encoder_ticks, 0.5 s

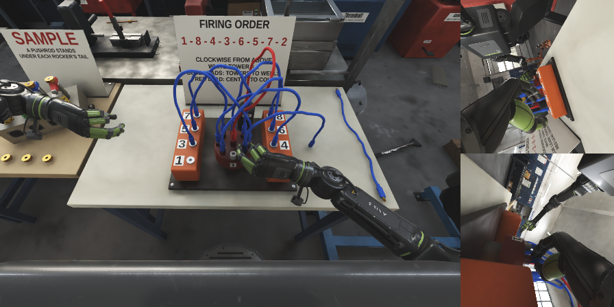R joints 3 46 -36 119 -39 25 7, 389 -42 986, 83 55 -12, -50 81 32, 6, tips 6 41 121, 24 59 125, 7 64 127, -10 43 56, -22 42 51. L joints 87 68 -109 68 -15 84 -1, 469 342 1002, 55 -67 -49, 77 64 0, 40, tips 15 -19 125, 24 -74 125, 6 -74 126, -10 -40 66, -22 -40 59. Torso joints 473. Base. Head 0 57. Camera 87 5 1428, 54 0 -84, 0 -100 0
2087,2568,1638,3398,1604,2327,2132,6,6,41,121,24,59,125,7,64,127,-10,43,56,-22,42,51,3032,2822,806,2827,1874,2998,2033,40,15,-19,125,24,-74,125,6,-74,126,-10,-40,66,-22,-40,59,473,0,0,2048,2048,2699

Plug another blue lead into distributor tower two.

2086,2574,1627,3392,1593,2311,2135,0,21,79,97,19,35,113,4,33,110,-10,43,56,-21,42,51,3033,2820,807,2826,1874,2998,2035,40,15,-19,125,24,-75,125,6,-74,126,-11,-40,66,-22,-40,59,472,0,0,2048,2048,2699
